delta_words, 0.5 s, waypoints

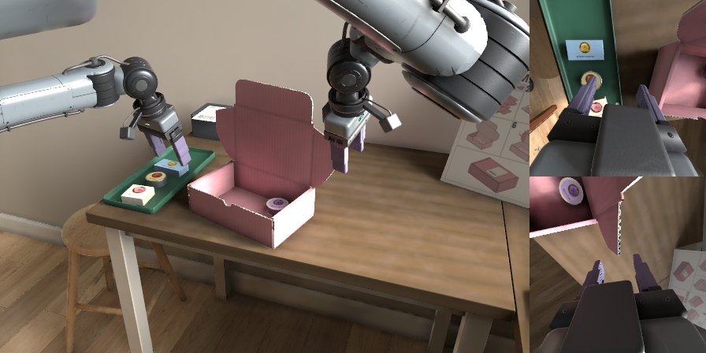R 160 397 816, 12 93 34, 57 -34 75, 54. L -222 470 980, 19 95 24, 79 -1 -61, 74. Base. Camera 1289, 0 48 88, 100 1 0

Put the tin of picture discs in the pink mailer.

R right 0 L left 60 down 10 away 12 tipaway 0 B500500500
